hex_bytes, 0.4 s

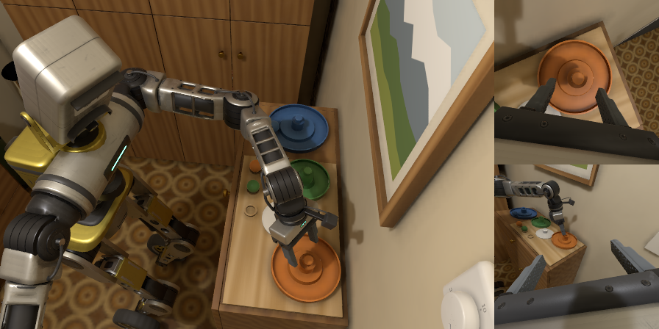R -158 596 67, 82 25 51, 57 -42 -70, 110. L 135 785 325, 28 93 -25, -68 1 -73, 68. Base. Camera 881, 1 81 58, 100 -1 0

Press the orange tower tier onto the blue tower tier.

8008008008008008000007F38029DA80080080061A800800800
